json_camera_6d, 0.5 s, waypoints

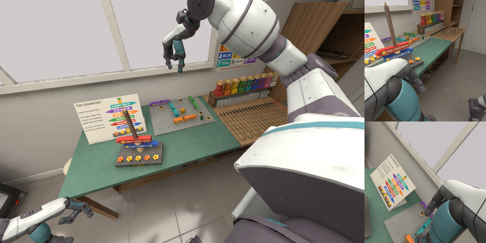R -35 -256 568, 1 72 70, -73 -47 49, 27, tips 22 25 153, 22 91 155, 9 54 93. L -365 368 428, 46 76 46, -38 64 -67, 35, tips 21 -20 153, 21 -96 154, 9 -55 93. Base. Head -39 44. Camera 752, 0 -72 -70
{"right": {"position": [-0.035, -0.256, 0.568], "rotation": [-0.678, 0.518, -0.521, -0.735, -0.467, 0.492], "gripper": 0.027, "thumb": [0.022, 0.025, 0.153], "index": [0.022, 0.091, 0.155], "middle": [0.009, 0.054, 0.093]}, "left": {"position": [-0.365, 0.368, 0.428], "rotation": [0.803, -0.129, -0.582, -0.383, 0.636, -0.670], "gripper": 0.035, "thumb": [0.021, -0.020, 0.153], "index": [0.021, -0.096, 0.154], "middle": [0.009, -0.055, 0.093]}, "base": [0.000, 0.000, 0.000], "head": [-0.686, 0.769]}

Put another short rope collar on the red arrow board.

{"right": {"position": [-0.034, -0.256, 0.569], "rotation": [-0.678, 0.517, -0.522, -0.735, -0.467, 0.492], "gripper": 0.027, "thumb": [0.022, 0.026, 0.153], "index": [0.022, 0.090, 0.155], "middle": [0.008, 0.054, 0.093]}, "left": {"position": [-0.365, 0.368, 0.428], "rotation": [0.803, -0.129, -0.581, -0.383, 0.635, -0.671], "gripper": 0.035, "thumb": [0.021, -0.020, 0.153], "index": [0.021, -0.096, 0.154], "middle": [0.009, -0.055, 0.093]}, "base": [0.006, -0.076, -0.015], "head": [-0.685, 0.769]}
